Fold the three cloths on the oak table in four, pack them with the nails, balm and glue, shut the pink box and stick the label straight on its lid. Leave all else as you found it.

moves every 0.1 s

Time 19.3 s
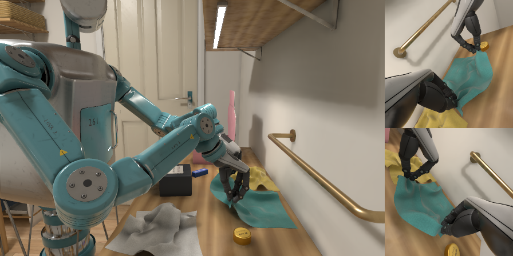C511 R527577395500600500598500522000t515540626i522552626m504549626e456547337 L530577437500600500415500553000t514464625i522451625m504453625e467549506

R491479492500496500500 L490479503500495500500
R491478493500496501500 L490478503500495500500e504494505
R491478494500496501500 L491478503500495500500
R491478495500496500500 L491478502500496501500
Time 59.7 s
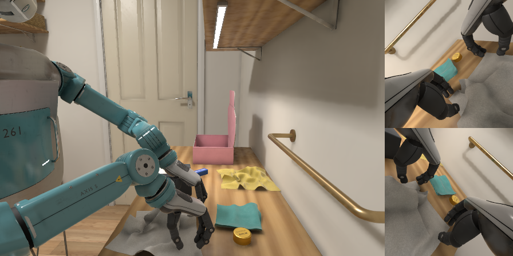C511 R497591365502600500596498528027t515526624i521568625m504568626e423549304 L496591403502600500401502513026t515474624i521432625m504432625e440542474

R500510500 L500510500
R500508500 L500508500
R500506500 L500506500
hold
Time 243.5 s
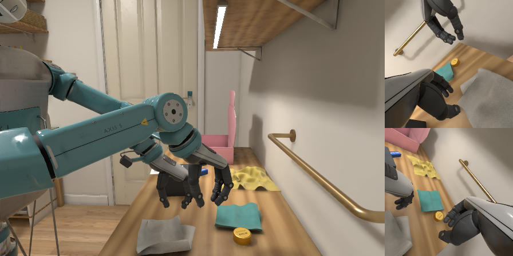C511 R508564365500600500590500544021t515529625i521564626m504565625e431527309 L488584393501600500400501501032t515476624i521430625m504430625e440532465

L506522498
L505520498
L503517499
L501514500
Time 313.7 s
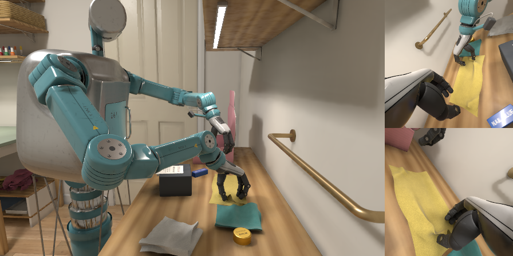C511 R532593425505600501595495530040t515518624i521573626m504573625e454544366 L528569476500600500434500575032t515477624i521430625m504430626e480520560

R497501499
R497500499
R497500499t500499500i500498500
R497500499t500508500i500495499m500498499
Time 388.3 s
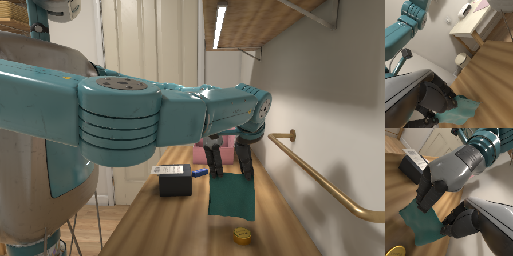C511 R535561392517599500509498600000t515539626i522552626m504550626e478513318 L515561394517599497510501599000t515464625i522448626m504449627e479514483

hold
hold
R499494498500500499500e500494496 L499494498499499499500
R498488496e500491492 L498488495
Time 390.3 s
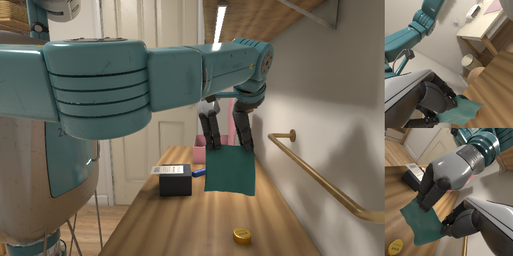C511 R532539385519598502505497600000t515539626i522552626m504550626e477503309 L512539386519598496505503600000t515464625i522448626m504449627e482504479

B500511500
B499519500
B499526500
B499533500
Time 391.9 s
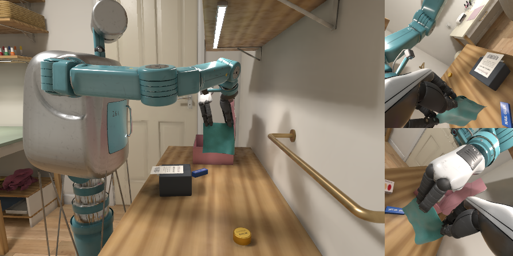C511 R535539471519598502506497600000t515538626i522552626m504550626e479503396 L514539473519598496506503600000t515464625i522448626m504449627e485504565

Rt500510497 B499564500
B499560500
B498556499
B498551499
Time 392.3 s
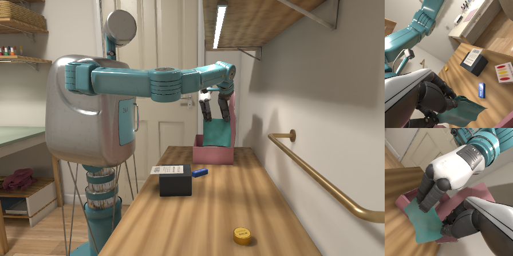C511 R536539498519598502506497600000t515538626i522552626m504550626e480503423 L515539500519598496506503600000t515464625i522448626m504449627e486504592

B499545500
B499538500
B499531500
B499524500
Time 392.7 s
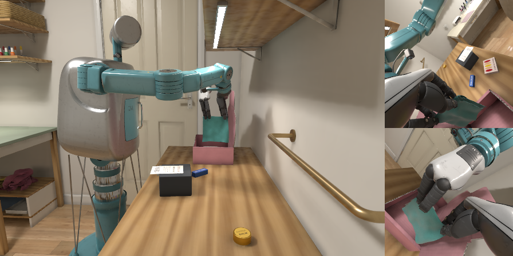C511 R536539516519598502506497600000t515538626i522552626m504550626e480503440 L516539517519598496506503600000t515464625i522448626m504449627e487504609

B500517500
B500509500
R500500499501500500500
R500500499
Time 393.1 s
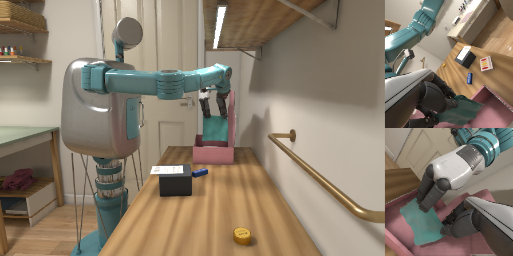C511 R537539521519598502506497600000t515538626i522552626m504550626e480503445 L516539522519598496506503600000t515464625i522448626m504449627e487504614

hold
hold
hold
hold
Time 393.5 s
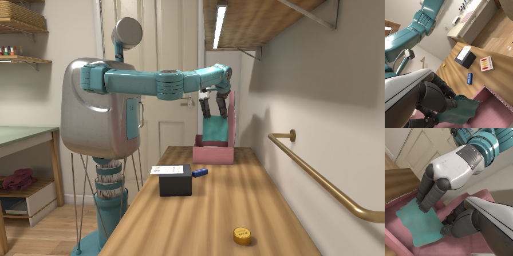C511 R537539520519598502506496600000t515538626i522552626m504550626e480503445 L516539522519598496506503600000t515464625i522448626m504449627e487504614

hold
hold
hold
hold
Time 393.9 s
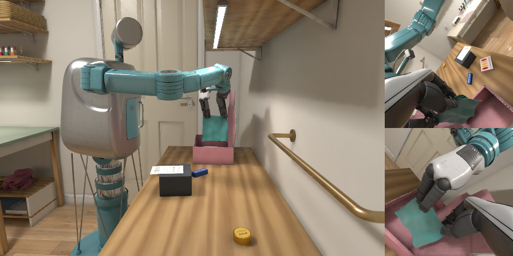C511 R537539520519598502506496600000t515538626i522552626m504550626e480503445 L516539522519598496506503600000t515464625i522448626m504449627e487504614

hold
hold
hold
hold
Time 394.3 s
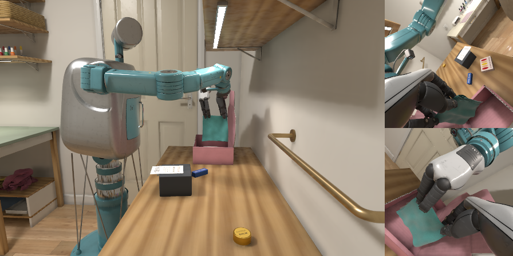C511 R537539520519598502506496600000t515538626i522552626m504550626e480503445 L516539522519598496506503600000t515464625i522448626m504449627e487504614

hold
hold
hold
hold
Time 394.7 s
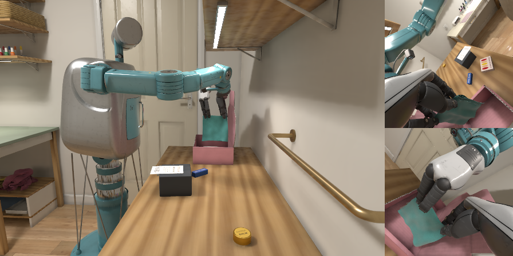C511 R537539520519598502506496600000t515538626i522552626m504550626e480503445 L516539522519598496506503600000t515464625i522448626m504449627e487504614

hold
hold
hold
hold
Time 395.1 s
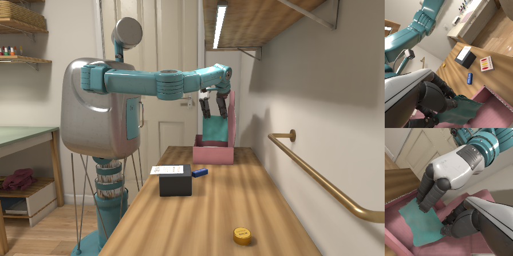C511 R537539520519598502506496600000t515538626i522552626m504550626e480503445 L516539522519598496506503600000t515464625i522448626m504449627e487504614

R500505501 L500505501
R500510502 L500510502
R500516504 L500516504
R500520504 L500520505
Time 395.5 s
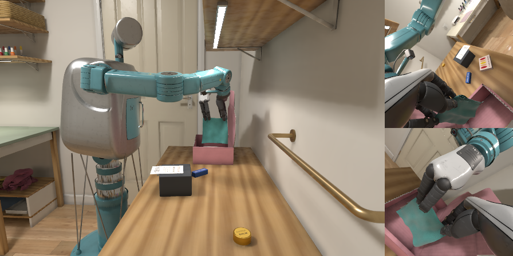C511 R537543521519598502506496600000t515538626i522552626m504550626e480505445 L516543523519598496506503600000t515464625i522448626m504449627e486506615

R500522504 L499522504
R500522503 L499522503
R500522502 L500523502
R500523501 L500524502
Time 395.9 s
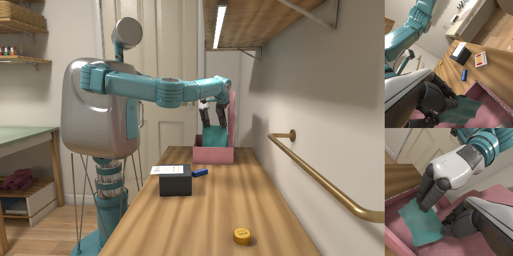C511 R536551523519598502506496600000t515538626i522552626m504550626e480511446 L516551524519598496506503600000t515464625i522448626m504449627e485511616

R500523501 L500523501
R500523501 L500522501
R500522504 L500521504
R500520508e501506507 L500520508
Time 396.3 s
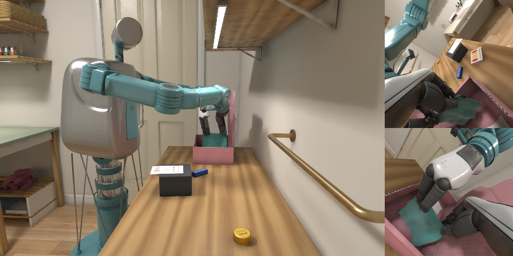C511 R537562523519598502506496600000t515538626i522552626m504550626e479516447 L516562525519598496506503600000t515464625i522448626m504449627e484516617

R501515514 L501515514
R502508519 L502509519e493500515
R502504522 L501504522
R501502522 L501502523
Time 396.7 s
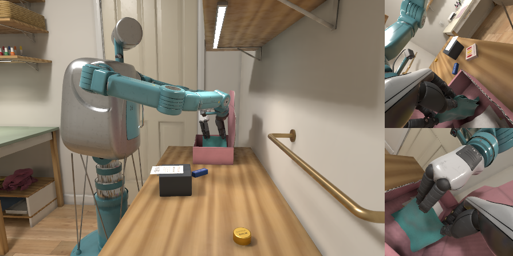C511 R537567531519598502506496600000t515538626i522552626m504550626e480517454 L516567532519598496506503600000t515464625i522448626m504449627e481517623

R501501522 L501501523
R502502523 L501502523
R502505522 L501505522
R501509520 L501509520
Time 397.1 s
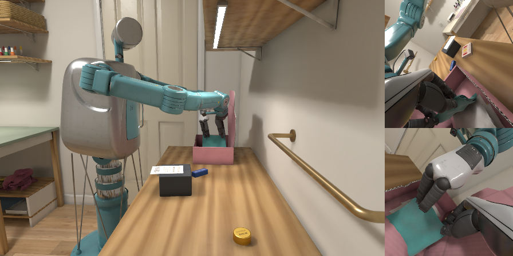C511 R538567539519598502506496600000t515538626i522552626m504550626e482517463 L517567540519598496506503600000t515464625i522448626m504449627e476517630

R501513518 L501513518
R501515517 L501515517
R501516516 L501516516
R501516516 L501516516
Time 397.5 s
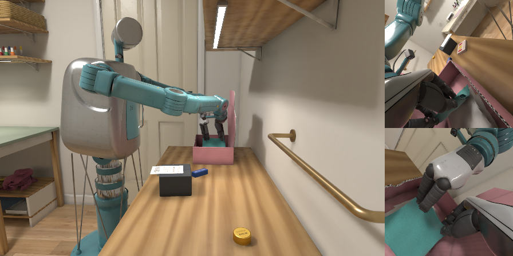C511 R538574548519598502506496600000t515538626i522552626m504550626e481520472 L517574549519598496506503600000t515464625i522448626m504449627e473520634

R501515517 L501515517
R501515517 L501515518
R502514518 L501515518
R502514518 L501514518
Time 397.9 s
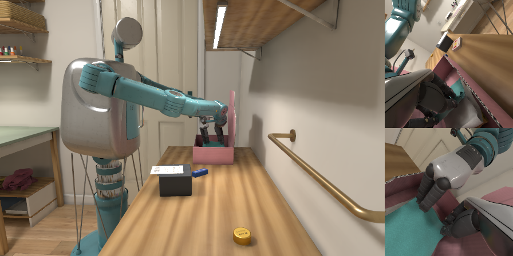C511 R538580555519598502506496600000t515538626i522552626m504550626e479522482 L518580556519598496506503600000t515464625i522448626m504449627e469522637

R502513516 L501513516
R501511513 L501511513e495500505
R501508510 L501508510e497499504
R501506507 L500506507e498500502
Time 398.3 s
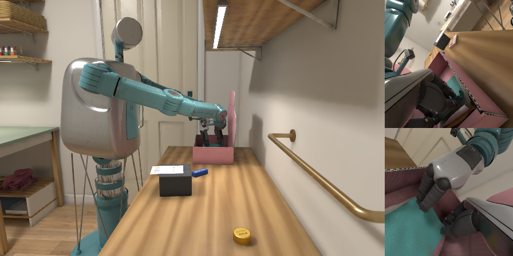C511 R539585561519598503506496600000t515538626i522552626m504550626e476522494 L518585562519598495506504600000t515464625i522448626m504449627e467522639

R500503504 L500504504
hold
hold
hold
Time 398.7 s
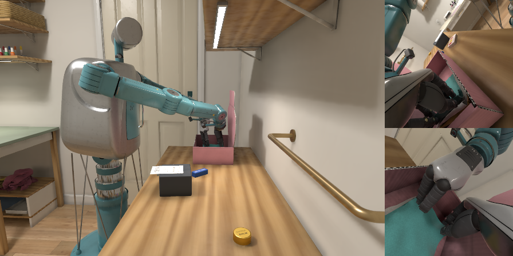C511 R539586562519598502506496600000t515538626i522552626m504550626e474521497 L518586563519598496506503600000t515464625i522448626m504449627e466523640

hold
Rt500508498i499495498m500498499 Lt501489496i499507497m500505497
R501500500t500502498i499501499m500504499 Lt501496498i499500499m500498498
Rt500494499i500509500m500511499 L500499501t500503499i500489501m500490499
Rt500491499i500510499m500512499 Lt500506500i500489500m500489499
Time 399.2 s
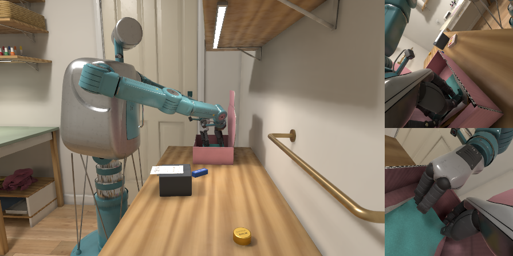C511 R539586562519598502506496600006t515536625i521557626m504557625e474521499 L518586563519598496506503600007t515464624i521442626m504443626e466522640

Ri500509499m500509500 Lt500507500i500491499m500491499
Ri500504500 Lt500504500m500496500
Ri500501500 Li500499500
hold
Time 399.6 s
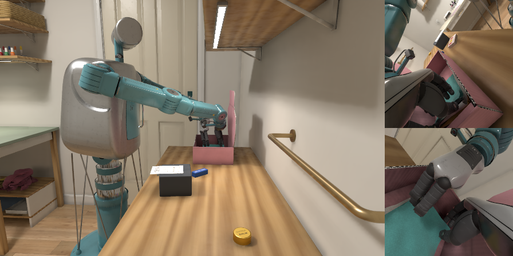C511 R539586562519598502506496600018t515530624i521564625m504563625e474521499 L518585563519598496506503600018t515470624i521436625m504437625e466522640

R500500501
hold
R500499501 L500500501
R500499500
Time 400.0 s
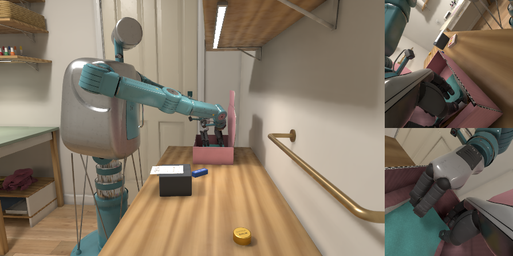C511 R539586562519598502506496600018t515530624i521563625m504563625e474520500 L518585563519598496506503600018t515470624i521437626m504437625e466522640

R500499501 L500499501
hold
hold
hold
hold
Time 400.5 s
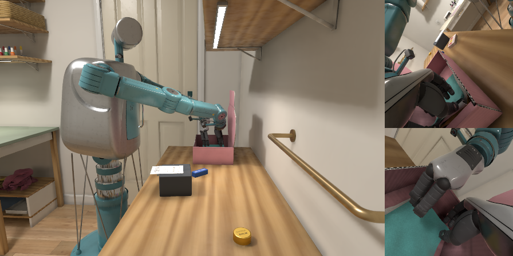C511 R539585562519598502506496600018t515530624i521563625m504563625e474520500 L518585564519598496506503600018t515470624i521437626m504437625e466522640

R500494501 L500494501
R500487501 L499487501
R499479499 L499479500
R499474498 L499474498
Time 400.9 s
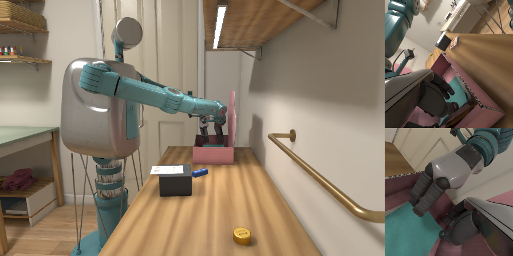C511 R539580562519598502506497600018t515530624i521563625m504563625e476520494 L518580564519598496506503600018t515470624i521437626m504437625e466520641

R498473494 L499472495
R498473490e511488472 L498473492
R498476485e511485470 L498476489
R497478482 L497477486
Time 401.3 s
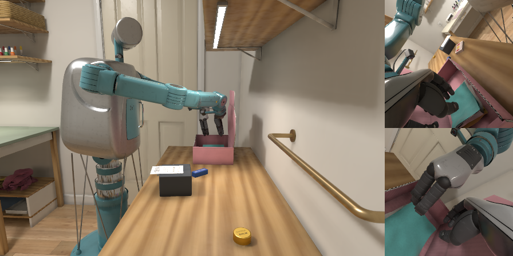C511 R538568558520598502506496600018t515530624i521563625m504563625e481515483 L517568560519598496506503600018t515470624i521437626m504437625e467516641

R496481479 L496480485
R496483477 L497483484
R496486475 L497487483
R496489474 L496490482e509494492
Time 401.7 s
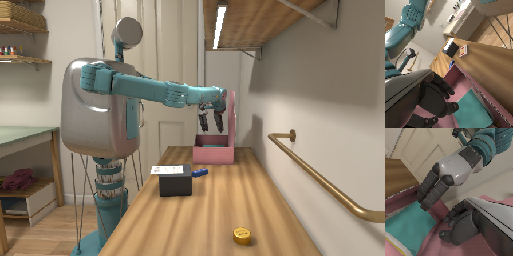C511 R536561548520598502506496600018t515530624i521563625m504563625e483512469 L516561553519598496506503600018t515470624i521437626m504437625e470514639

R496493475 L496492483
R496495478 L497495486
R497498484 L497498490
R498499489 L498499493
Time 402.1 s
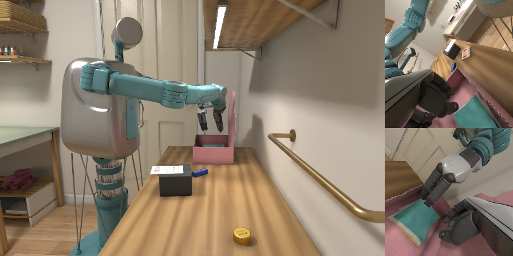C511 R535559539519598502506496600018t515530624i521563625m504563625e482512459 L514559548519598496506503600018t515470624i521437626m504437625e473513636

R499500494 L499499496
hold
hold
hold
R498500493500504501500t500494500i500506500m500506500 L499500503500498501500t500505500i500495500m500495500
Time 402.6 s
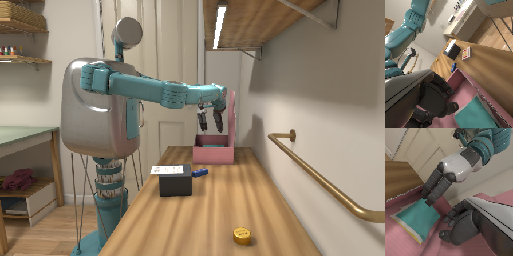C511 R535559538519598502506496600018t515530624i521563625m504563625e482512458 L514559547519598496506503600018t515470624i521437626m504437625e474513635

R495500484500508501500t500489500i500511500m500511500 L498501507500495501500t500511500i500489500m500489500
R492499474501513502500t500485500i500516500m500515500e494494468 L497501511500491502500t500516500i500484500m500485500
R490500468501516502500t500483500i500517500m500517500e491492462 L495501514500488503500t500517500i500483500m500483500
R491500466501518503500t500487500i500512500 L495500515500487503500t500518500i500483500m500483500
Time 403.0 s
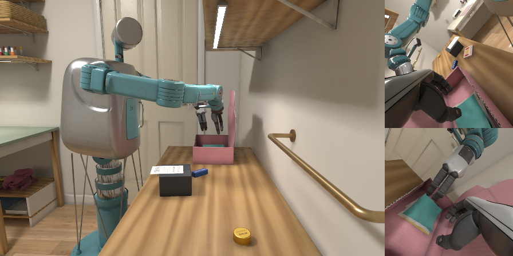C511 R532559528517599500523496597050t515515625i521580625m504580625e480510446 L513559551516599498494503600050t515485624i521420626m504421626e471512639

R492500466501518503500 L495500514500488503500t500518500i500483500m500483500
R493500466501518503500 L496501514499488503500m500488500
R493500466501518503500 L496502514499487503500
R494500467501519503500 L496502513500487504500i500498499
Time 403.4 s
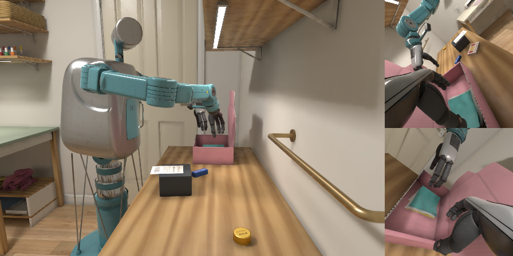C511 R529559516514599498545496589064t515507624i521586625m504586625e474509432 L511560557513599499478504597083t515502624i521404626m504404626e466512644

R495500468501519503500 L496501512500487504500
R497500469501518503500 L496501512500488503500
R498500470501518502500 L496502512500489503500
R499501470502518501500e486498482 L497502512500490502500
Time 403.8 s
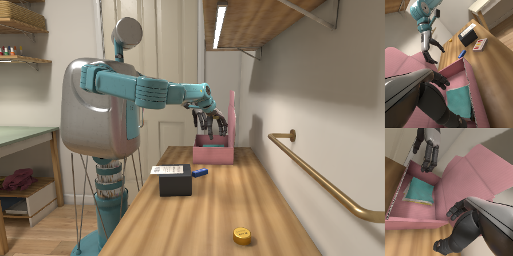C511 R527559501509600497570496571064t515507624i521586625m504586625e468509423 L509561563507600501458502591085t515503624i521403625m504403626e462511647

R500502470502518501500 L497502511499491502500
R501503470502518501500 L496502510499491501500
R501504471502518501500 L496503510499491501500
R502504471502518501500 L497503510499492502500
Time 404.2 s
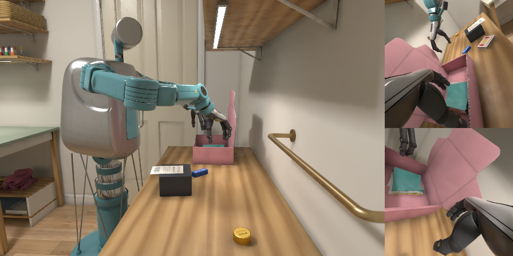C511 R527560488507600498586495550064t515507624i521586625m504586625e462510416 L507562567505600501446502584085t515503624i521403625m504403626e457511651

R504504472502518500500 L498503510499492502500
R505506472502518500500 L498504510499491501500
R505506473502518501500 L497504509499491501500
R506506476501517501500 L497503508499492501500
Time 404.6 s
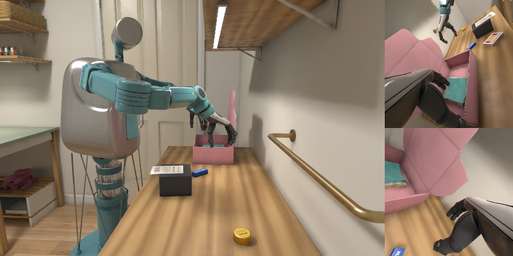C511 R529562476506600500597495525064t515507624i521586625m504586625e457511412 L506563571503600499436502577085t515503624i521403625m504403626e453510653

R506505480501514500500 L498503506500494501500
R505504485501511500500 L499503505500495501500
R503503489501508500500 L499502503500497501500
hold
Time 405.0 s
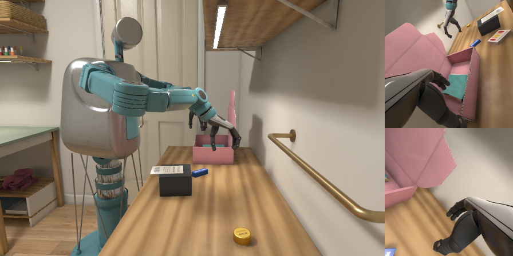C511 R531564470505600501599495510064t515507624i521586625m504586625e456513411 L505564573502600499431502572085t515503624i521403625m504403626e451510654

L500500501500499500500
R501500500
L500500500
hold
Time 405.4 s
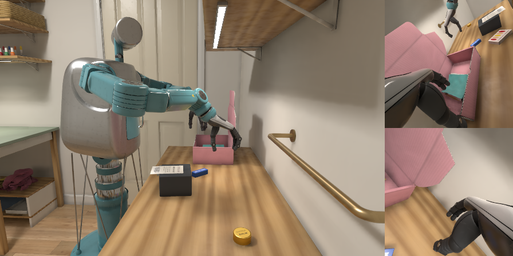C511 R531564469505600501600495508064t515507624i521586625m504586625e456513411 L505564574501600499430502571085t515503624i521403625m504403626e451510654

B499497500
B498491500
B495481500
B492471500
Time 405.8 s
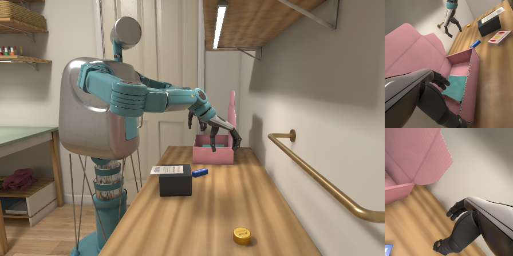C511 R530564465505600500600495508064t515507624i521586625m504586625e455513407 L504564570501600499430502571085t515503624i521403625m504403626e450510650

B490462500
B488455500
B486448500
B485442499
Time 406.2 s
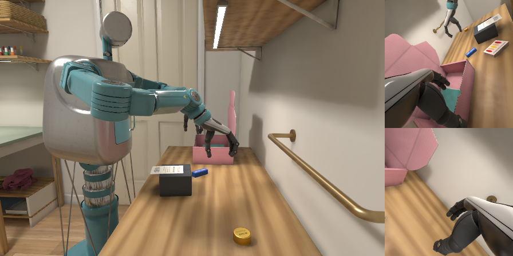C511 R524564446505600500600495508064t515507624i521586625m504586625e448513388 L498564551501600499430502571085t515503624i521403625m504403626e444510631

B484439499
B483437500
B483436500
B483436500
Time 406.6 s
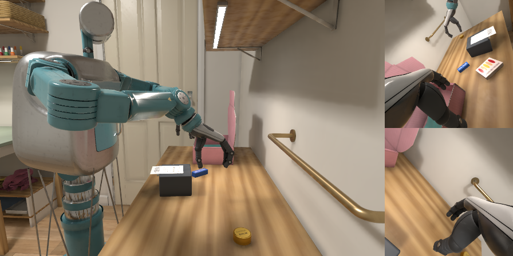C511 R515564422505600501600495508064t515507624i521586625m504586625e439513361 L490564527501600499430502571085t515503624i521403625m504403626e435510604

B484439500
B485443500
B486448499
B488455499
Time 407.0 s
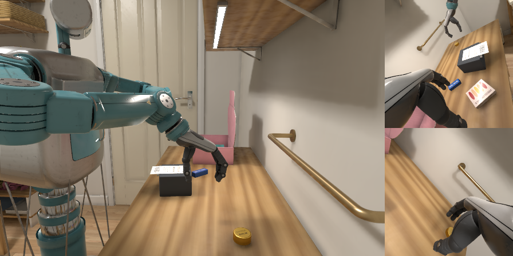C511 R506564393505600501600494507064t515507624i521586625m504586625e430513336 L480564498501600499430502571085t515503624i521403625m504403626e426510579

B490463500
B493471500
B495480500
B497490500
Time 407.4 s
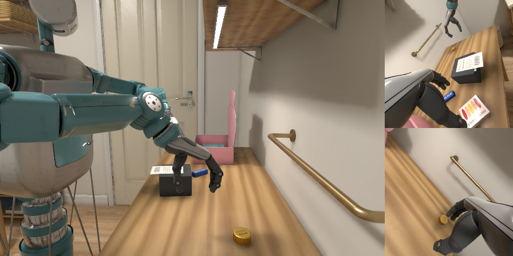C511 R501564380506600501600494507064t515507624i521586625m504586625e426513322 L476564484501600499430502571085t515503624i521403625m504403626e422510565

hold
hold
hold
hold
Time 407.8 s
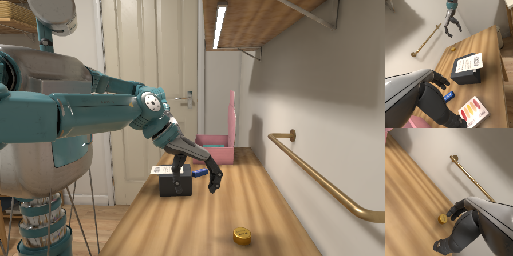C511 R501564380505600501600495507064t515507624i521586625m504586625e426513322 L476564484501600499430502571085t515503624i521403625m504403626e422510565

hold
hold
R501500500
R506501499 L500501500
R512502499500501500500 L500502501
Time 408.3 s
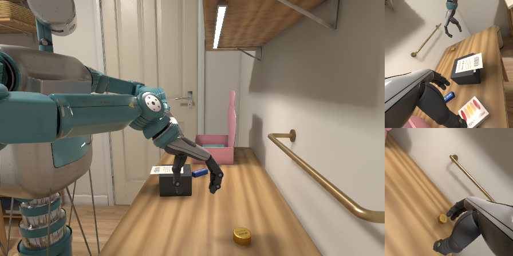C511 R502564379505600501600494507064t515507624i521586625m504586625e426513322 L475564484501600499430502571085t515503624i521403625m504403626e422510565

R519504498 L501505502
R525506497500501500500 L501507502
R527508497500501500500 L500509502
R527510497500502500500 L500511502
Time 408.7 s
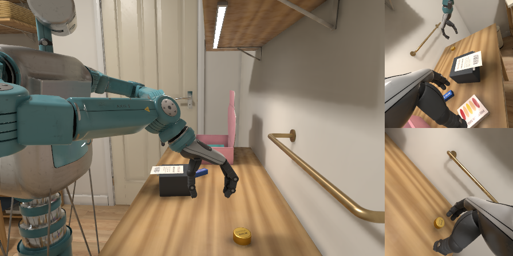C511 R512567378505600500600495506064t515507624i521586625m504586625e431514327 L476567485501600499430502571085t515503624i521403625m504403626e421511565

R526513497 L501513502
R524515496500502499500 L501515502
R523517496 L500517501
R521518497499501500500 L500517501
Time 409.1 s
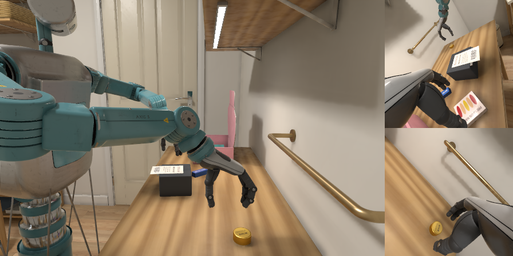C511 R522573377505600501600495503064t515507624i521586625m504586625e436517334 L476573485501600499430502571085t515503624i521403625m504403626e421513565

R519521498499501500500 L500519501
R517523498e509507516 L500521501
R511525498e506508513 L499524500
R506526499e503510511 L500526500
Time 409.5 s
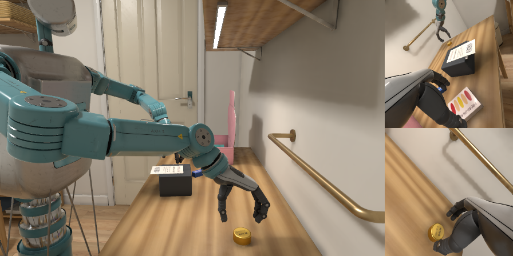C511 R529583376505600500600495503064t515507624i521586625m504586625e440520341 L476582486501600499430502571085t515503624i521403625m504403626e421517564

R502524499 L500525500
R500521500 L500522500
R500515500 L500517501
R500510500 L500512500
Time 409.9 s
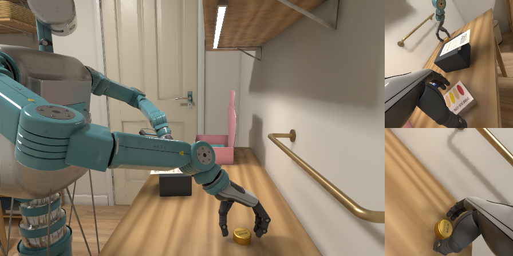C511 R529591376505600500600495503064t515507624i521586625m504586625e440524344 L476591486501600499430502571085t515503624i521403625m504403626e422521562

R500505500 L500506500
hold
hold
hold
Rt500506500i500495500m500495500 Lt500495500i500506500m500504499
